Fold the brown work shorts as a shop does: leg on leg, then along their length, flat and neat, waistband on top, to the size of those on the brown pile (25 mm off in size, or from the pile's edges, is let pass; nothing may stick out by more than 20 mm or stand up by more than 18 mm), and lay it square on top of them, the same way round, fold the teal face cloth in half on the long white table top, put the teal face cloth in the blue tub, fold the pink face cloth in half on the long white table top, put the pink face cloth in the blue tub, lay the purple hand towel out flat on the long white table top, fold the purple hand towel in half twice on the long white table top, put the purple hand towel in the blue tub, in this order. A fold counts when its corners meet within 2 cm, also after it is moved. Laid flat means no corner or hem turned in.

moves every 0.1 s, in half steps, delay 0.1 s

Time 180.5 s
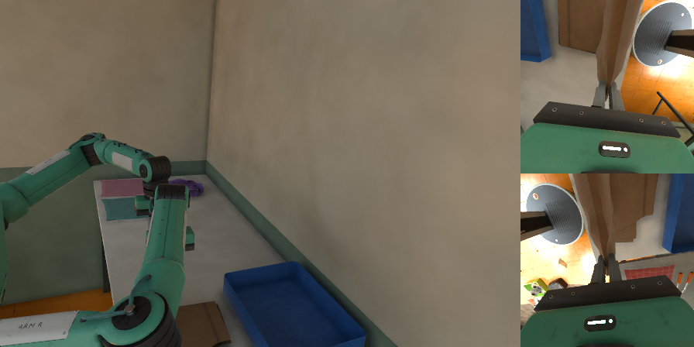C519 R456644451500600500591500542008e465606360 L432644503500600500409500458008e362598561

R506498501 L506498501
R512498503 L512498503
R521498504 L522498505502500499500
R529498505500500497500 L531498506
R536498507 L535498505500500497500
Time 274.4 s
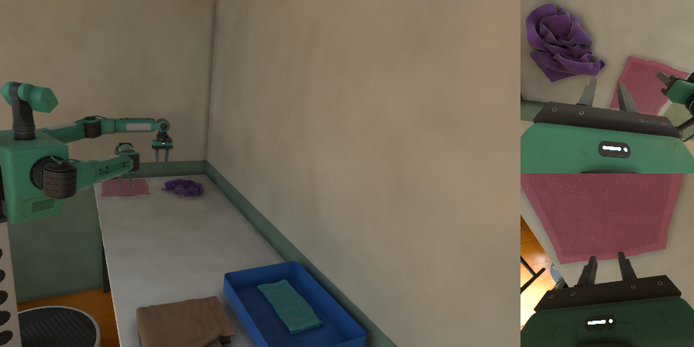C519 R325707745500600500592500538041e355640658 L369673769500600500412500453040e286622727

hold
R501498496 L499498496500500500500
hold
hold
hold
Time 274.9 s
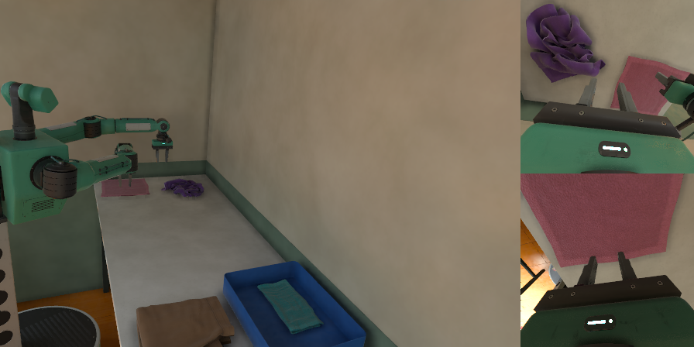C519 R325708745500600500592500538041e355640658 L369673769500600500411500454040e286622727

hold
R501498496 L499496494
R503498495 L500496492
hold
hold
hold
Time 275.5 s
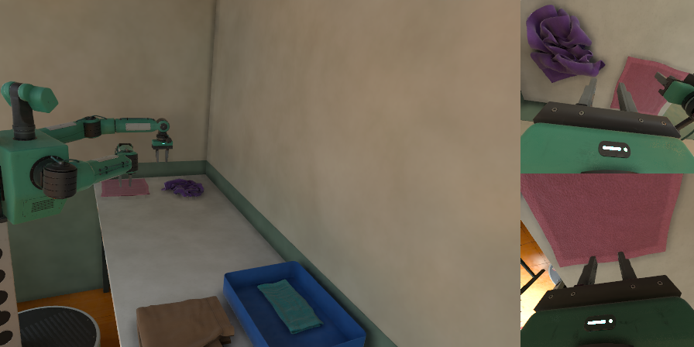C519 R325708745500600500592500538041e356640658 L369673768500600500411500454040e285621727

R501504496
R502512493
R506522492
R506528492
R506532492
R506530492
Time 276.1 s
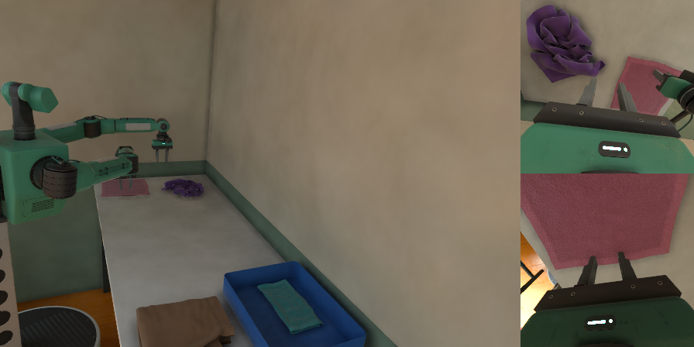C519 R326713744500600500592500538041e357644657 L369673768500600500411500454040e285621727

R506524492
R505516495
hold
R501500496
hold
